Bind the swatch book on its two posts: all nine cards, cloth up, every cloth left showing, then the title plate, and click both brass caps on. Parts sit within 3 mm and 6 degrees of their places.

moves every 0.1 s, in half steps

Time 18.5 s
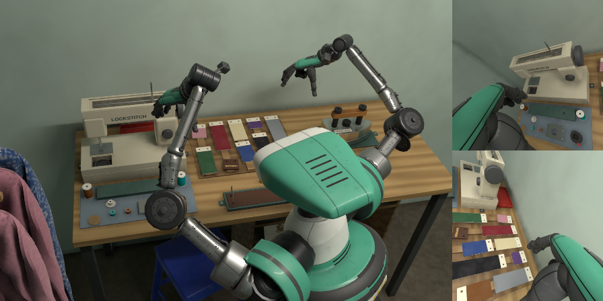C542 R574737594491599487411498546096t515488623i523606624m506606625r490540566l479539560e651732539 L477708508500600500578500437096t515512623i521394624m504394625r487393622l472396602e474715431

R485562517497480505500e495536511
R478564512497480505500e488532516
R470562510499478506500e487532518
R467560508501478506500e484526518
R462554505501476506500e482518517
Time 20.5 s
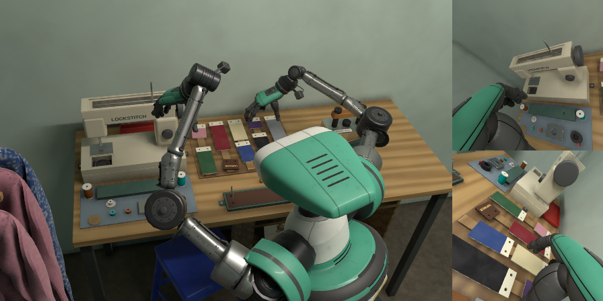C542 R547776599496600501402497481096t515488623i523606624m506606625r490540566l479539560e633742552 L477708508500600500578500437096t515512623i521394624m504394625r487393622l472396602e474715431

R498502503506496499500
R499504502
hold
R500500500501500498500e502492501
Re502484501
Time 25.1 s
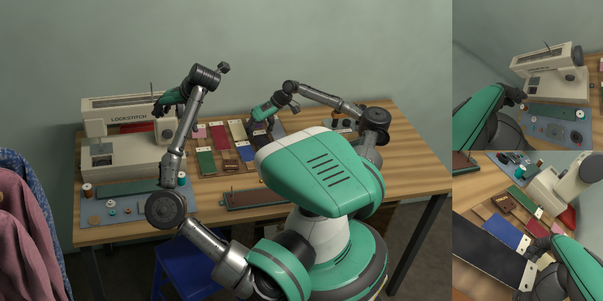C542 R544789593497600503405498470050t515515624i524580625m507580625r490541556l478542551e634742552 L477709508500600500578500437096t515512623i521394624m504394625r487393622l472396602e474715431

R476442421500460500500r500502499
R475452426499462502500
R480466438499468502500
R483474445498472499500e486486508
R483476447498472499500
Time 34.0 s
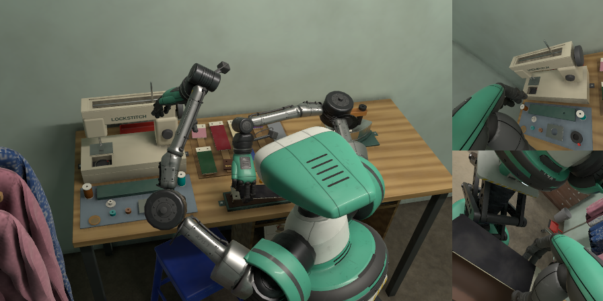C542 R527780509492600502520503402050t516513624i524579625m506578625r490543556l478542551e600732558 L477709508500600500578500437096t515512623i521394624m504394625r487393622l472396602e474715431

R499494497492492490500
R499496497497496493500
hold
hold
R500500500500500500500
hold
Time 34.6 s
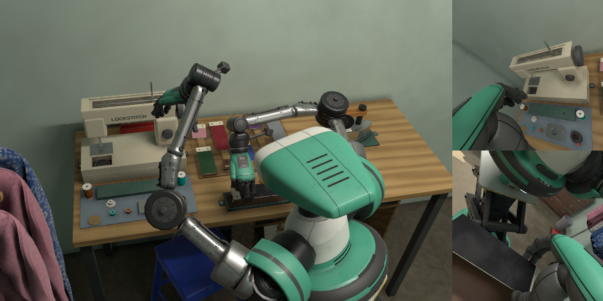C542 R527779508497600498523499403050t516513624i524579625m506578625r490543556l478542551e597732558 L477708508500600500578500437096t515512623i521394624m504394625r487393622l472396602e474715431

R500500504
R499502513
R495506523499500497500
R492508535500500496500e496500500
R492508535e494496499
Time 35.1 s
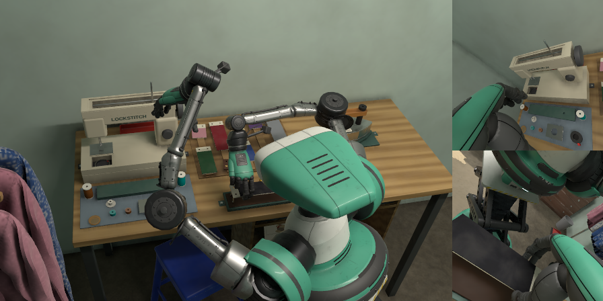C542 R526781513499600498523498403050t516513624i524579625m506578625r490543556l478542551e596733558 L477708508500600500578500437096t515512623i521394624m504394625r487393622l472396602e474715431

R494506529501500498500
R497506517
R497506508
R500508500
R501508498
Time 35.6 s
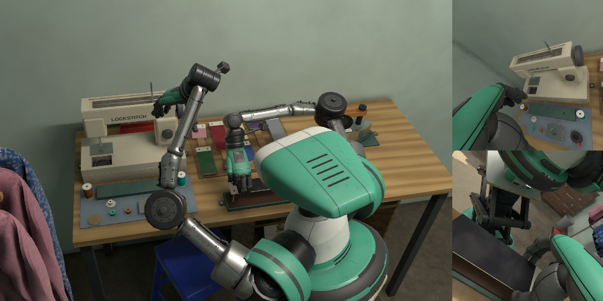C542 R525783517500600498523498403050t516513624i524579625m506578625r490543556l478542551e596733558 L477709508500600500578500437096t515512623i521394624m504394625r487393622l472396602e474715431

R501508498
R500508500
R500508500
R500506500
R500504500
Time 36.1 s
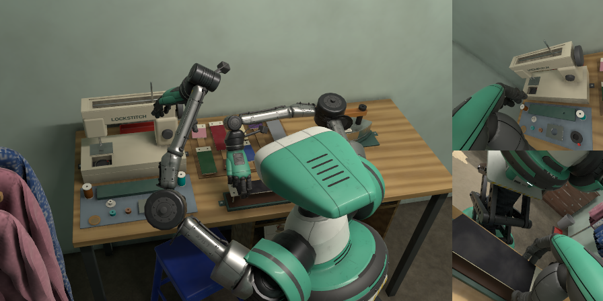C542 R525785517500600498523498403050t516513624i524579625m506578625r490543556l478542551e596734558 L477709508500600500578500437096t515512623i521394624m504394625r487393622l472396602e474715431

hold
hold
hold
R501506498
R501516498
R501526498
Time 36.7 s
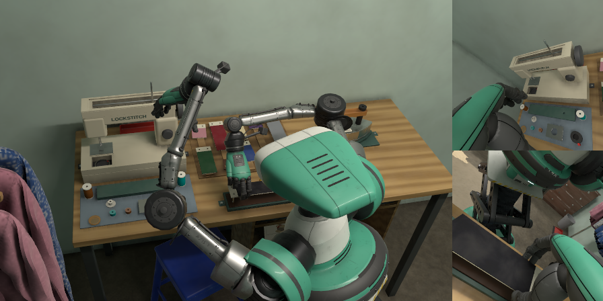C542 R525787517500600498523498403050t516513624i524579625m506578625r490543556l478542551e596735558 L477708508500600500578500437096t515512623i521394624m504394625r487393622l472396602e474715431

R500532500
R500530500
R500522500
R501514498
R503510499t501519497i499491499m500491498
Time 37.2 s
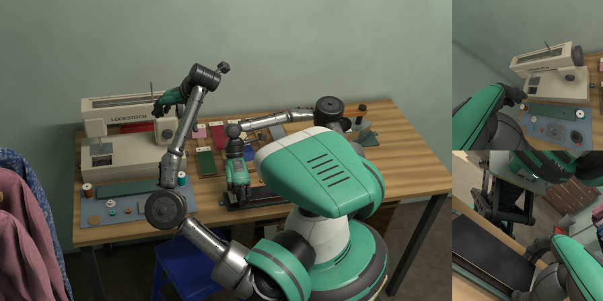C542 R525793517500600498523498403050t516513624i524579625m506578625r490543555l478542551e596738558 L477708508500600500578500437096t515512623i521394624m504394625r487393622l472396602e474715431

R502510501t500506500i500497500m500497500
R502512501t500499500i500501500m500501500e494494499
Rt500499500i500501500m500501500e494494499
Rt500499500i500502500m500502500
Rt500498500i500502500m500502500
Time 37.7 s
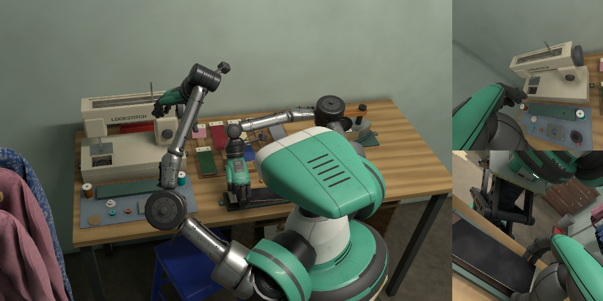C542 R525793516499600497523498403055t516511624i524580625m506580625r490543555l478542551e596737558 L477708508500600500578500437096t515512623i521394624m504394625r487393622l472396602e474715431

Rt500495500i500505500m500506500r500499502l500499501
Ri500506500m500506500r500498507l500499503
Rm500505500l501498506
R502510501t499502500i500499500m500499500r500499507
R501500498i500498500m500498500r500500507l501499504
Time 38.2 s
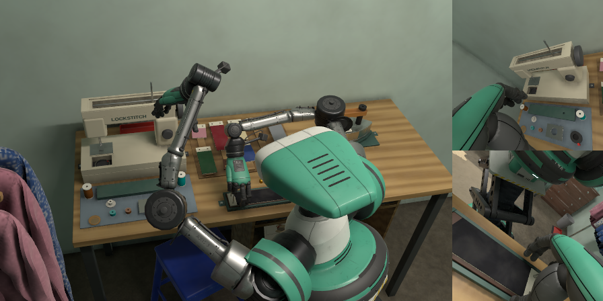C542 R525793517498600497523497403065t515506625i524586625m507586625r490540560l478539556e596737558 L477709508500600500578500437096t515512623i521394624m504394625r487393622l472396602e474715431

R501486498r500500507
R500460500t500501500r499501507
R497436508503502499500r499501502l500500501
R496432526503512499500r500501499l500500501
R491444549501524498500l500500501
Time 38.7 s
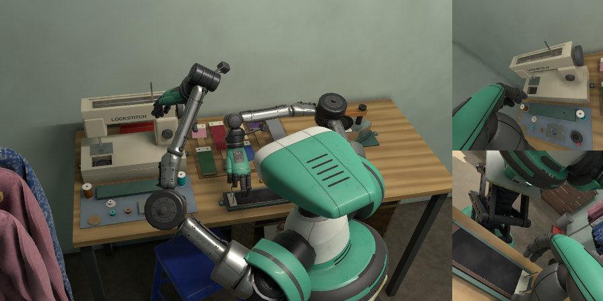C542 R524782519499600499520499402061t515508625i524585625m507585625r490541567l478539558e597734558 L477708508500600500578500437096t515512623i521394624m504394625r487393622l472396602e474715431

R483466577500538500500r500500499e526488500
R477486594500546500500l501500501e526492500
R481498587502544501500
R486502569502534501500
R487506558502530501500
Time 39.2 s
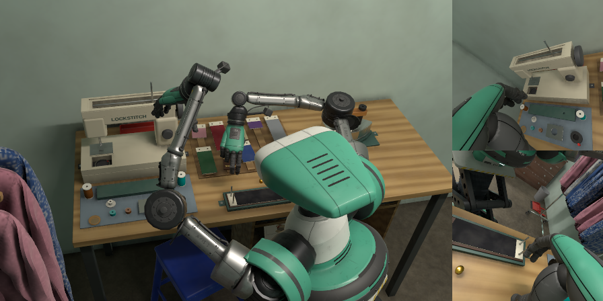C542 R520778540499600499485499401061t515508625i524585625m507585625r490541566l479539559e603733558 L477708508500600500578500437096t515512623i521394624m504394625r487393622l472396602e474715431

R487506555502528501500
R486506557502528501500
R487506558502528501500
R489506556500528500500
R489506556500530500500
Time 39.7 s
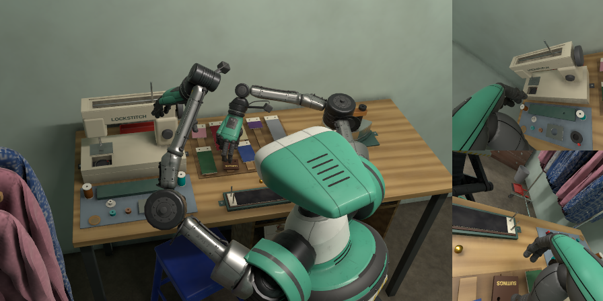C542 R516779555498600499460499408061t515508625i524585625m507585625r490541566l479539559e603735558 L477708508500600500578500437096t515512623i521394624m504394625r487393622l472396602e474715431

R486508557502528501500e498494499
R487508558502528501500e498496499
R486506557502528501500
R487508555502530501500
R489508556502528501500
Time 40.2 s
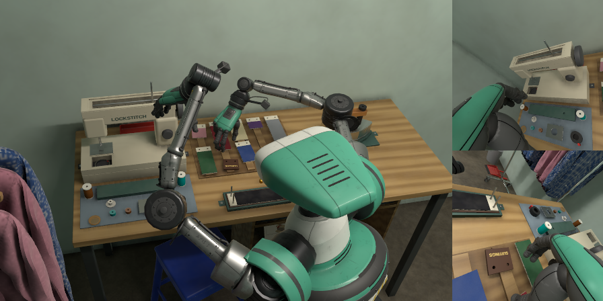C542 R513781570498600500437499422061t515508625i524585625m507585625r490541566l479539559e602735558 L477708508500600500578500437096t515512623i521394624m504394625r487393622l472396602e474715431

R489508556502528501500
R487506555502528501500
R486506557502530501500
R487506558502528501500
R487508558502528501500e482498498
